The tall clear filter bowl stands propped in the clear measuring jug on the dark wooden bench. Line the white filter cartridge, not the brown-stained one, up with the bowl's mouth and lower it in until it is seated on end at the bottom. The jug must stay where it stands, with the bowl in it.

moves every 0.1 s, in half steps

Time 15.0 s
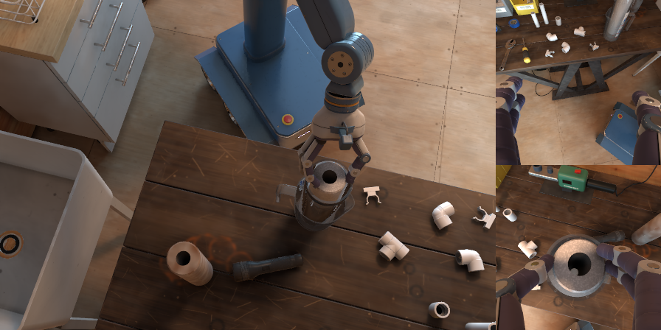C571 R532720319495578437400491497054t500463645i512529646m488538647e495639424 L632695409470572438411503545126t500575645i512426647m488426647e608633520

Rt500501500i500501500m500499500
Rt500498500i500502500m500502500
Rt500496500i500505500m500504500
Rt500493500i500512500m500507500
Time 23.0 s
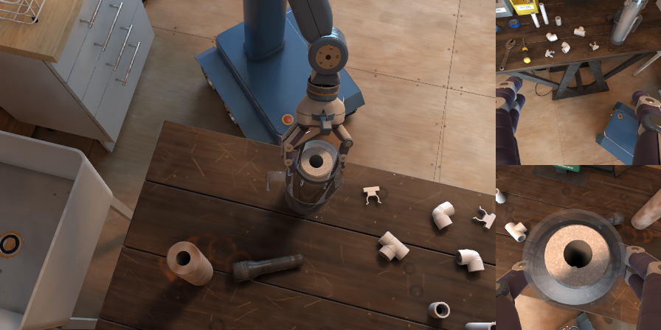C571 R526734330495578437400491497085t500445646i512545647m488549647e492637426 L632695409470572438411503545126t500575645i512426647m488426647e608633520

R497486505498500500500
R500486500
R503488495
R507492493
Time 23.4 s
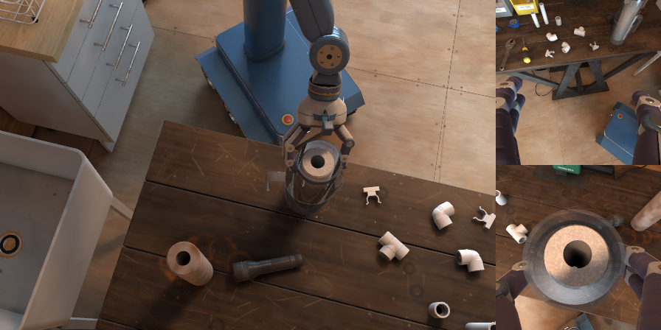C571 R527732330495578437400491497085t500445646i512545647m488549647e493637427 L632695409470572438411503545126t500575645i512426647m488426647e608633520

R507492493
R507494495
R507494493
R507496493
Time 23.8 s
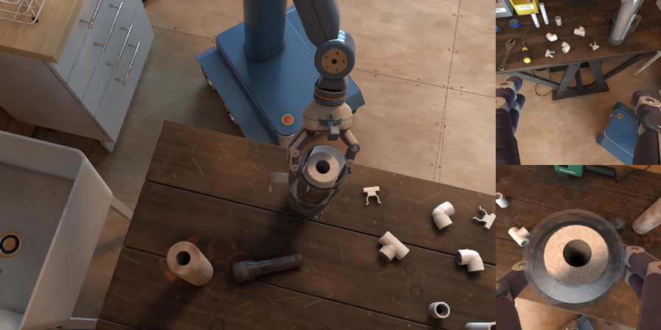C571 R529732327495578437400491497085t500445646i512545647m488549647e495638425 L632695409470572438411503545126t500575645i512426647m488426647e608633520

R507496493
R509496492
R509494492
R507496495
